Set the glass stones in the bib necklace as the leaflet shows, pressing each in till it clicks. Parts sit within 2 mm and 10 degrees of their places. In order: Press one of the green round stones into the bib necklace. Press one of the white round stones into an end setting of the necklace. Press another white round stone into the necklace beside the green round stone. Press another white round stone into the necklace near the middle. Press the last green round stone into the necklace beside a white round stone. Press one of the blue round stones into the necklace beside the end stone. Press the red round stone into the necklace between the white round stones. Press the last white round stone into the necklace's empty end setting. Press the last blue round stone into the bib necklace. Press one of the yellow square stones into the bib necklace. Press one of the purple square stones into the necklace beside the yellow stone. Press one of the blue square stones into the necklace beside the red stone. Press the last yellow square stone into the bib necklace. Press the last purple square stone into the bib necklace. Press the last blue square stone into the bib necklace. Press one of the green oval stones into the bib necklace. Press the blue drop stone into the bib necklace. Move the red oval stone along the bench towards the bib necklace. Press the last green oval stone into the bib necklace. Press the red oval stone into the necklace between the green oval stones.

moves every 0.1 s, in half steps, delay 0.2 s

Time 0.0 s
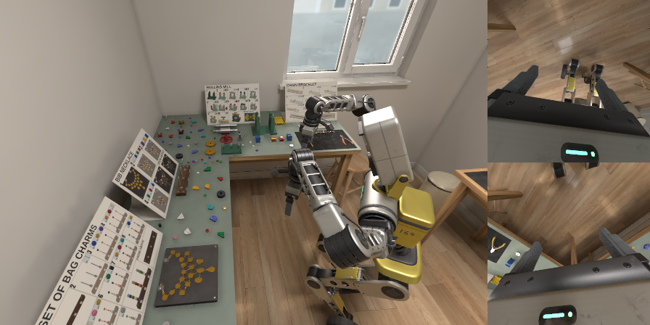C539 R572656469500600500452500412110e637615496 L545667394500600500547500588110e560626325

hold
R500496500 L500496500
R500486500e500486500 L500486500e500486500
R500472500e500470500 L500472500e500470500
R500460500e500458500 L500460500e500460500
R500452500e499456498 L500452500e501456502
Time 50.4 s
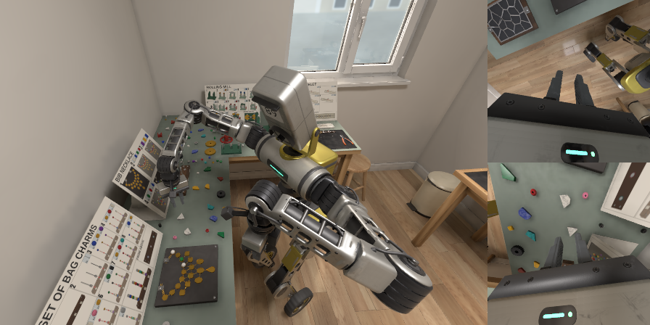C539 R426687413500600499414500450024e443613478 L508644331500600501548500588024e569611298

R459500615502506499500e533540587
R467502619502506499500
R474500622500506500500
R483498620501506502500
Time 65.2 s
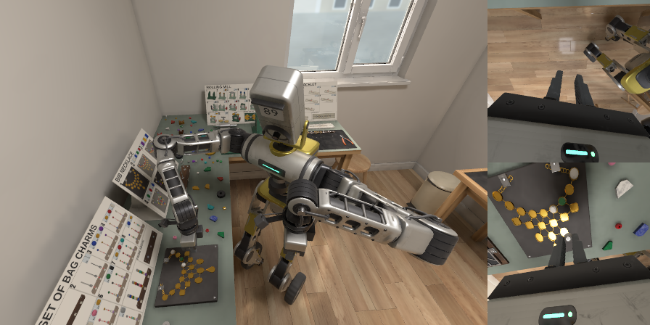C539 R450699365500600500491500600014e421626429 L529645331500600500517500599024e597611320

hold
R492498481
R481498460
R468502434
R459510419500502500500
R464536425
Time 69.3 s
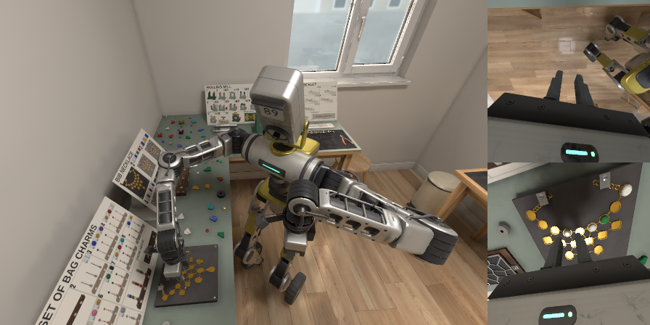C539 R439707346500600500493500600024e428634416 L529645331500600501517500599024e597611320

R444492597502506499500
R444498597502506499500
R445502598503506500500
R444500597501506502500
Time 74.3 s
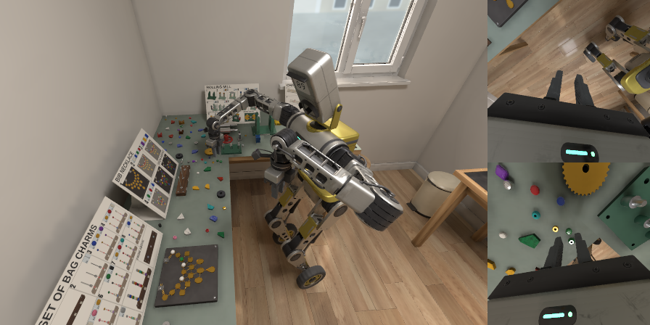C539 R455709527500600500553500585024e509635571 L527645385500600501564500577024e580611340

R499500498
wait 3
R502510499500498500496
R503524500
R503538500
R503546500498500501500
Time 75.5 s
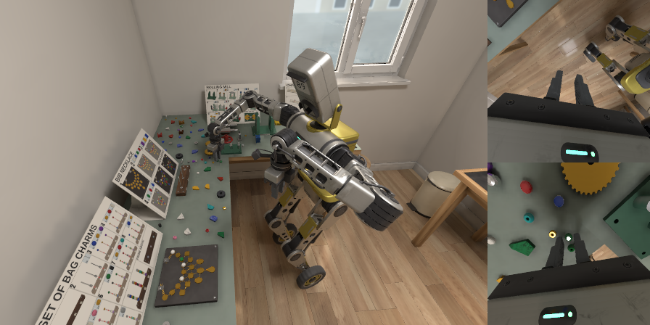C539 R456719527500600500552500585020e508637569 L527645385500600501564500577024e580611340

hold
hold
R500500500500500500480
hold
hold
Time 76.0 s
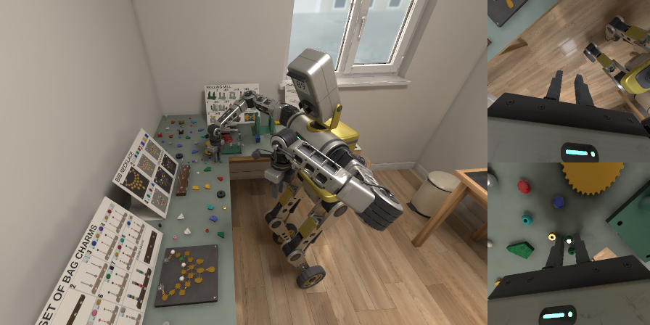C539 R456720527500600500552501585020e507637569 L527645385500600501564500577024e580611340

hold
R500486500500498500500
R500460500500494500500
R501430494500484500500
R501404484500470500500
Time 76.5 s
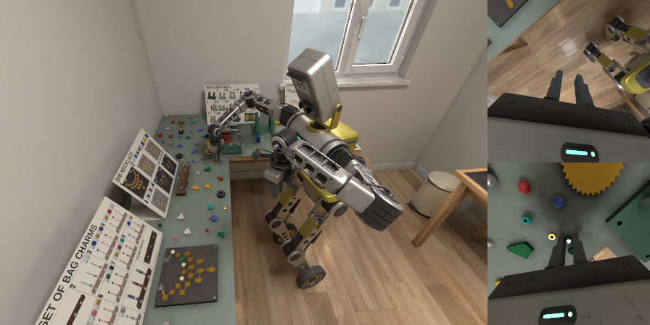C539 R456719527500600500552500585014e508637569 L527645385500600501564500577024e580611340

R503408456500462500500
R507436417502458499500
R509470388502456499500e446474448
R509490378500458500500
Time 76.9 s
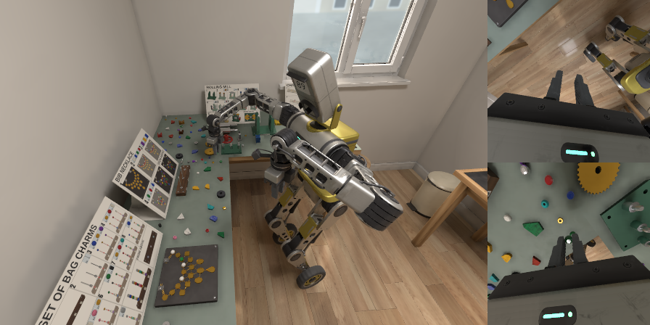C539 R456702523499600499535501594014e509634570 L527645385500600501564500577024e580611340

R508498377500458500500
R509502375499458498500
R509502375499458498500
R510500377498458501500
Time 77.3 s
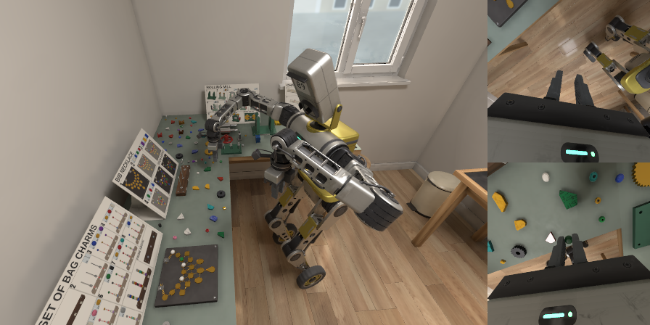C539 R458698498500600500504500600014e497629557 L527645385500600501564500577024e580611340

R510500377498458501500
R509500375500458500500e464496395
R510500380500460500500e472496392
R509500388498462501500e481502398
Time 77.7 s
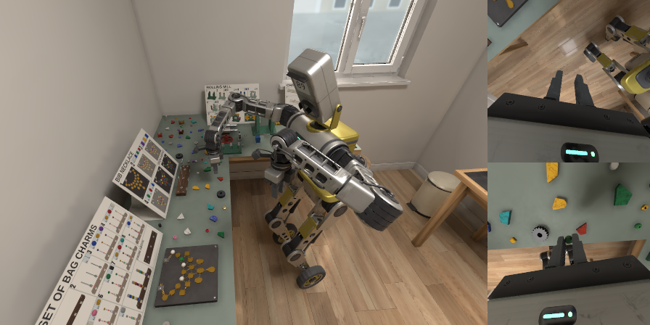C539 R460698472500600500473500596014e486629538 L527645385500600501564500577024e580611340

R507500407498468501500e490504414
R504500430500476500500
R504500458500486500500
R502500482
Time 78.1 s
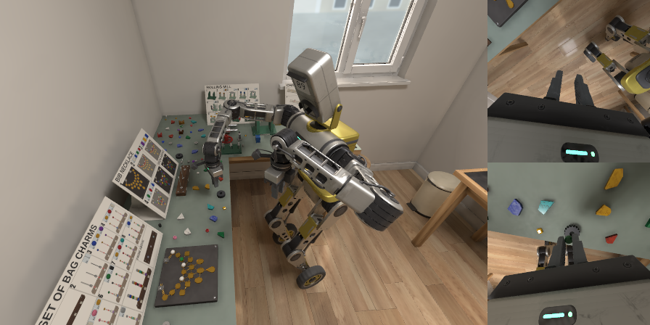C539 R462698449500600501448500585014e482629516 L527645385500600501564500577024e580611340

R499498496498498501500
R498498501
hold
B503500504
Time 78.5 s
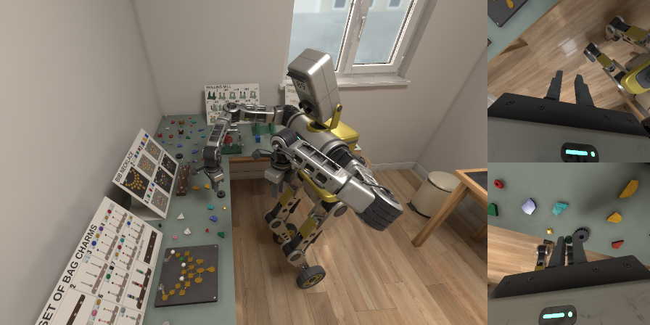C539 R462698443500600500442500582014e482629511 L527645385500600501564500577024e580611340

B512500514
B524501528
R498504497 L498502497 B536501543
B545502555
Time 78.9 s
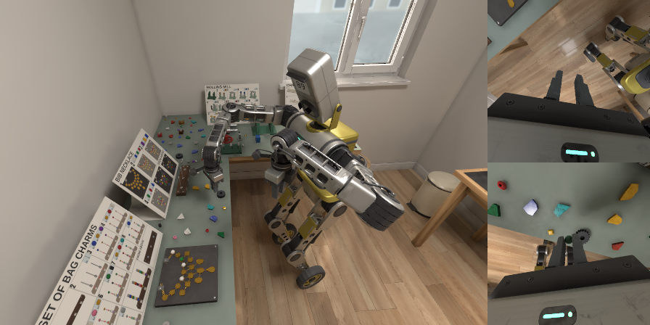C539 R461698441499600500441500581014e480629509 L527644384500600500563500578024e580611340

R500502497 B553503565
B558504571
R500500497 L500502497 B561504574
B560504573
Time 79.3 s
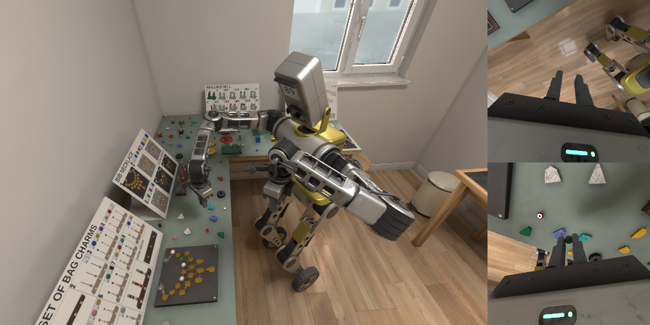C539 R450698414500600500429500571014e458629484 L523644367500600500550500586024e583611332

B557504569
B551503562
B543502553
B532502540
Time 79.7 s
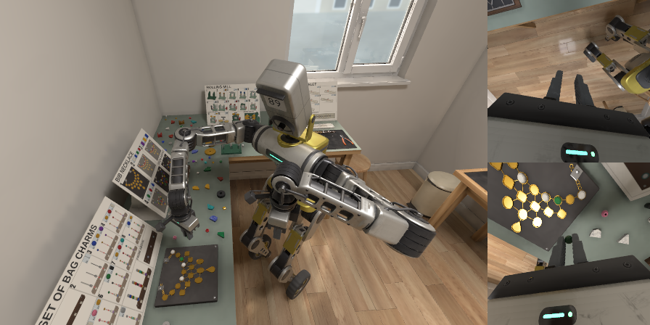C539 R442698374500600500416500554014e434629444 L523645344500600501531500595024e589611323

R500498503 L500498503 B520501526
hold
R498498504
hold
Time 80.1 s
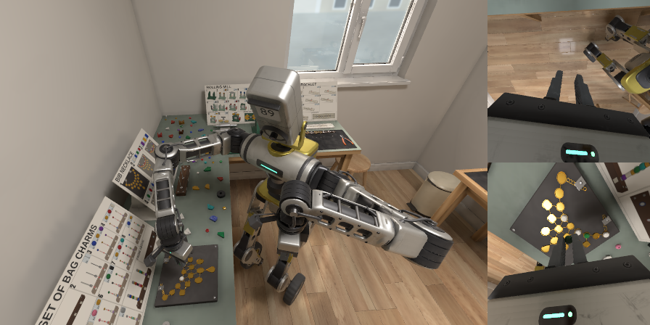C539 R441698350500600500410500543014e425629419 L525645330500600501519499598024e594611318

L500500500
hold
hold
R501500502
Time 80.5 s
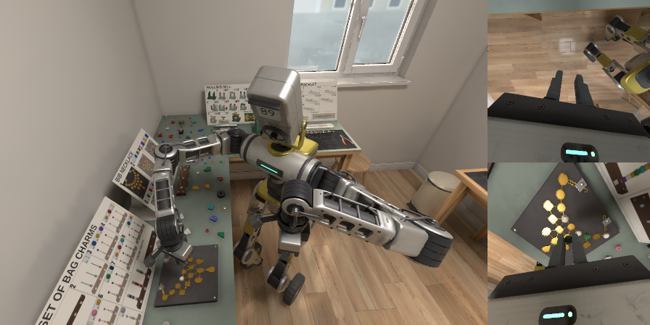C539 R441698350500600500410500543014e425629419 L525645331500600501518500598024e594611318

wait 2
R492500479
R486506456
R483536446
R483566448
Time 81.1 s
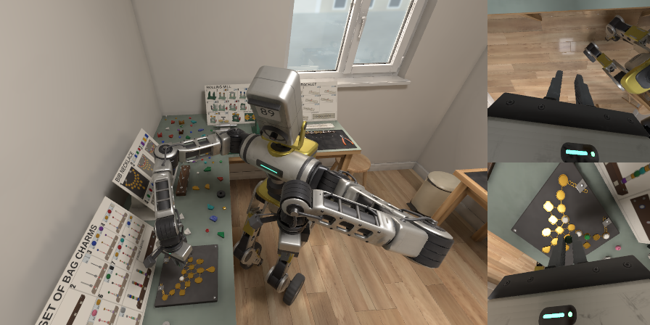C539 R440698349500600500410500543014e425630418 L525645331500600500518500598024e593611318

R488568469
R496552488
R499528498
hold
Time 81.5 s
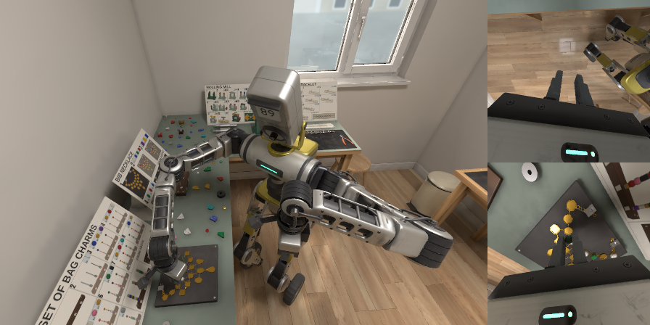C539 R437708339500600501410500543014e431637409 L525645331500600500518500598024e593611318

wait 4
R501500502
hold
hold
hold
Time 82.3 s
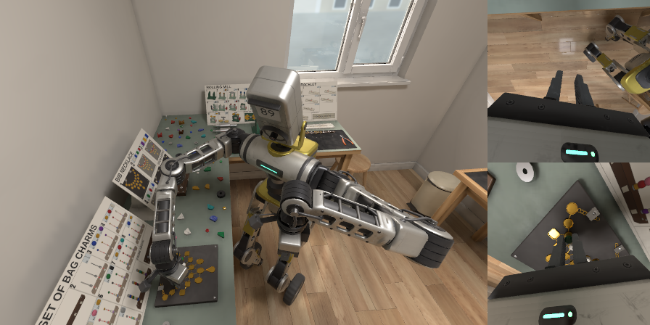C539 R437712339500600500410500543014e432639408 L525645331500600501518500598024e593611318

R498506501
R500512500499500498500
R500514500
R500510500
R500512500
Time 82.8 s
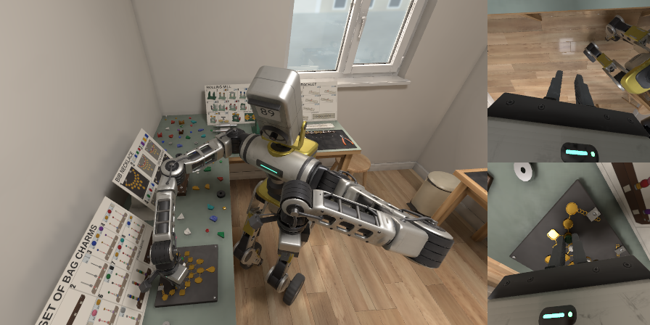C539 R437714339500600500410500543014e432640409 L525645331500600501518500598024e593611318

R500518500
R500524500
R500534500
R498536501
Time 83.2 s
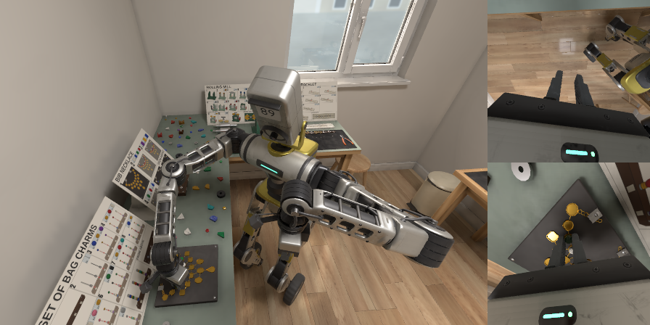C539 R437715339500600499410501543014e432641408 L526644331499600500518500598024e593611318

R498532501
R500518503
R500506503
R498502501
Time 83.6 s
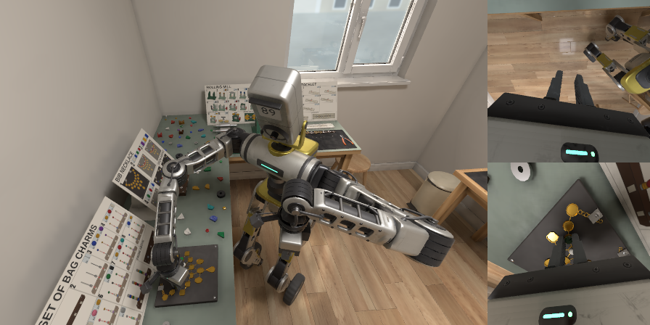C539 R437716339500600499410500543014e432642408 L526645331499600500518500598024e594611318

hold
hold
hold
R498502501500500500510
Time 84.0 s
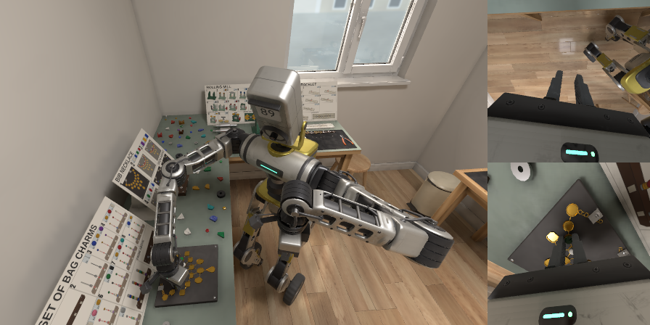C539 R437716339500600499410501543014e432641408 L525645331499600501518500598024e593611318

hold
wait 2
R500498500
R500476500503494500500
R500448503500486500500
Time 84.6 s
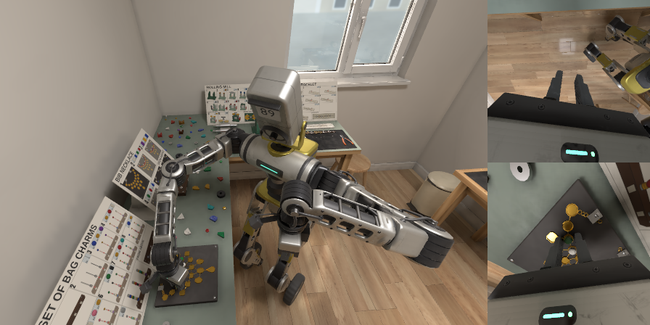C539 R437716339500600499410501543025e432641409 L525645331500600500518500598024e593611318

R492424520500466500500
R478418548500448500500
R463440576500438500500
R452472598502438499500
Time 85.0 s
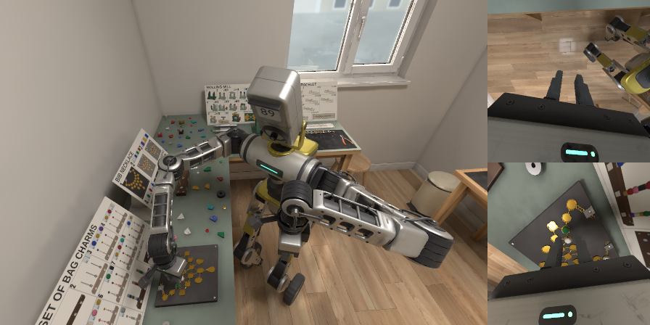C539 R435704342500600500404500526024e430636411 L525645331500600501518500598024e593611318

R447494609502438499500
R449500610500436500500e462490608
R449502610500436500500
R449500610502438499500
